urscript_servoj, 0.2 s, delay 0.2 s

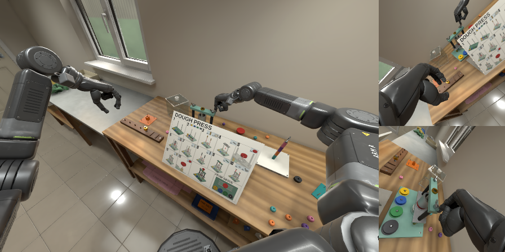R joints 85 59 -88 81 89 -39 -2, 615 -335 209, 17 7 -98, 90 39 18, 0, tips 21 44 81, 19 55 127, 6 43 74, -10 40 66, -22 38 60. L joints 74 25 -31 71 69 -96 -24, 590 173 337, 0 0 -100, -58 82 0, 27, tips 15 -26 125, 24 -68 125, 6 -68 125, -10 -40 66, -21 -39 59. Torso joints 361. Base. Head -15 42. Camera 83 -26 639, 71 -19 -68, -26 -97 0
servoj([1.4818, 1.0260, -1.5412, 1.4065, 1.5489, -0.6784, -0.0395]) # right
rq_move(255) # right
set_thumb([0.021, 0.044, 0.081]) # right
set_index([0.019, 0.055, 0.127]) # right
set_middle([0.006, 0.043, 0.074]) # right
set_ring([-0.010, 0.040, 0.066]) # right
set_little([-0.022, 0.038, 0.060]) # right
servoj([1.2832, 0.4338, -0.5323, 1.2440, 1.1994, -1.6809, -0.4224]) # left
rq_move(183) # left
set_thumb([0.015, -0.026, 0.125]) # left
set_index([0.024, -0.068, 0.125]) # left
set_middle([0.006, -0.068, 0.125]) # left
set_ring([-0.010, -0.040, 0.066]) # left
set_little([-0.021, -0.039, 0.059]) # left
set_torso([0.361])
set_base([0.000, 0.000, 0.0000])
set_head([-0.2615, 0.7343])

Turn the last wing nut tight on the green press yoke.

servoj([1.4860, 1.0260, -1.5471, 1.4461, 1.5261, -0.6851, -0.0010]) # right
set_thumb([0.021, 0.044, 0.080]) # right
set_index([0.020, 0.032, 0.117]) # right
set_middle([0.006, 0.044, 0.074]) # right
servoj([1.2809, 0.4375, -0.5298, 1.2493, 1.2017, -1.6823, -0.4214]) # left
set_index([0.024, -0.067, 0.125]) # left
set_little([-0.022, -0.039, 0.059]) # left
set_base([0.000, 0.000, 0.0003])
